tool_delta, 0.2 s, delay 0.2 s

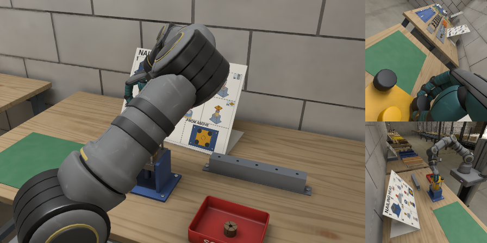R -114 386 806, 1 100 0, -84 1 54, 19, tips 12 23 104, 22 54 105, 5 55 105. Base. Camera 605, 0 47 88, 100 0 0

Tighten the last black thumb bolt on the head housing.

R501500502500501606485t505531485i496484494m499485493 B500500500
